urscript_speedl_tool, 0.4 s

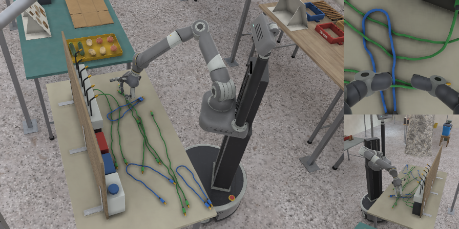R -169 1549 1586, -37 92 -14, -57 -11 82, 26, tips 0 -26 158, 30 125 156, 0 23 160, -30 125 157. Base. Camera 2454, 7 73 68, 100 -9 0

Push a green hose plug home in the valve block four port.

speedl(in_tool([0.083, -0.030, 0.107, 0.11, 0.01, -0.25]), a=5)
rq_move(211)
set_thumb([0.000, 0.000, 0.000])
set_index([0.000, 0.000, 0.000])
set_middle([0.000, 0.000, 0.000])
set_ring([0.000, 0.000, 0.000])
set_base([0.000, 0.000, 0.000])
